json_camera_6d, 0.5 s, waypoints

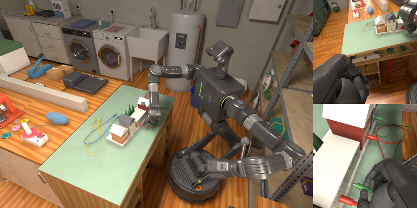R -83 148 1353, -55 66 51, 45 -28 85, 0, tips 18 35 106, 19 56 108, 6 45 62, -10 43 55, -22 43 50. L 248 283 825, 6 46 89, 98 13 -13, 0, tips 21 -44 80, 18 -47 124, 6 -44 74, -10 -41 67, -22 -39 60. Base. Camera 1865, 2 -78 -63
{"right": {"position": [-0.083, 0.148, 1.353], "rotation": [-0.700, -0.700, 0.142, 0.450, -0.278, 0.849], "gripper": 0.000, "thumb": [0.018, 0.035, 0.106], "index": [0.019, 0.056, 0.108], "middle": [0.006, 0.045, 0.062], "ring": [-0.010, 0.043, 0.055], "little": [-0.022, 0.043, 0.050]}, "left": {"position": [0.248, 0.283, 0.825], "rotation": [0.171, -0.879, 0.446, 0.984, 0.126, -0.129], "gripper": 0.000, "thumb": [0.021, -0.044, 0.080], "index": [0.018, -0.047, 0.124], "middle": [0.006, -0.044, 0.074], "ring": [-0.010, -0.041, 0.067], "little": [-0.022, -0.039, 0.060]}, "base": [0.000, 0.000, 0.000]}

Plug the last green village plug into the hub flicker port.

{"right": {"position": [-0.095, 0.142, 1.358], "rotation": [-0.711, -0.688, 0.147, 0.446, -0.280, 0.850], "gripper": 0.000, "thumb": [0.019, 0.045, 0.101], "index": [0.021, 0.046, 0.101], "middle": [0.006, 0.045, 0.062], "ring": [-0.011, 0.043, 0.055], "little": [-0.022, 0.043, 0.050]}, "left": {"position": [0.248, 0.282, 0.826], "rotation": [0.171, -0.878, 0.446, 0.984, 0.126, -0.129], "gripper": 0.000, "thumb": [0.022, -0.044, 0.080], "index": [0.018, -0.048, 0.125], "middle": [0.006, -0.044, 0.074], "ring": [-0.010, -0.040, 0.067], "little": [-0.022, -0.039, 0.060]}, "base": [0.000, 0.000, 0.000]}
